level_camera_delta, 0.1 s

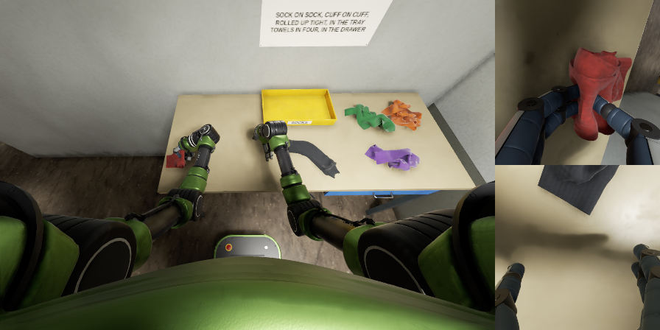R 73 796 506, 0 100 0, 51 0 -86, 126, tips 0 -75 145, 12 74 147, -12 74 147. L -334 827 470, -45 89 -4, -89 -45 -7, 9, tips 0 23 145, 12 -3 146, -12 -3 146. Base. Head 0 63. Camera 1674, 0 89 45, 100 0 0

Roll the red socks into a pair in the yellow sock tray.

Rt500500500i500500500m500500500 L501500500500500499492t500476489i500516491m500517491 B500500500 E500500
